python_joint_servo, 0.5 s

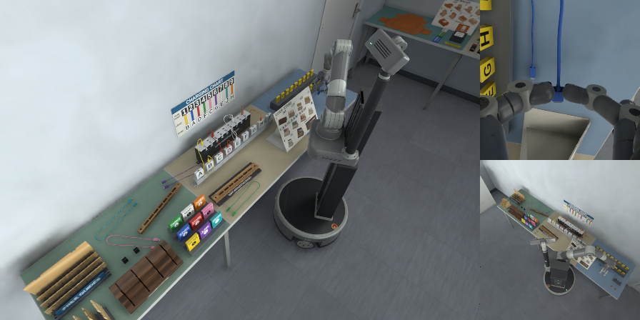R joints 86 41 -1 91 -10 56 94, 108 -602 139, 4 0 -100, -95 32 -4, 8, tips 0 -18 159, 30 106 171, 0 13 161, -30 94 176. Torso joints 798. Base. Camera 296 1301 1442, 15 -63 -76, -97 -23 0
arm.servo_j([1.492, 0.718, -0.026, 1.584, -0.178, 0.981, 1.640])
arm.gripper.move(0.008)
arm.move_thumb(0.000, -0.018, 0.159)
arm.move_index(0.030, 0.106, 0.171)
arm.move_middle(0.000, 0.013, 0.161)
arm.move_ring(-0.030, 0.094, 0.176)
torso.move(0.798)
base.move(0.000, 0.000, 0.000)

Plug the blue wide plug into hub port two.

arm.servo_j([1.523, 0.358, -0.012, 1.996, 0.057, 0.239, 1.742])
arm.gripper.move(0.000)
arm.move_thumb(0.000, -0.004, 0.150)
arm.move_index(0.030, 0.097, 0.175)
arm.move_middle(0.000, -0.007, 0.148)
arm.move_ring(-0.030, 0.095, 0.176)
